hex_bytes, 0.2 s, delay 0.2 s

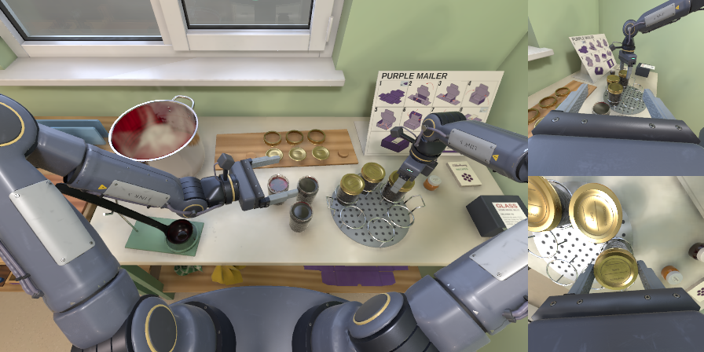R 422 645 440, 0 100 -1, 69 1 72, 73. L 46 503 357, 92 15 36, 36 0 -93, 96. Base. Head 0 54. Camera 757, 0 82 58, 100 0 0

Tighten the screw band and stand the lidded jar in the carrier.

7FF7FE8158008008006DB8008008008008008001FA800800800800800
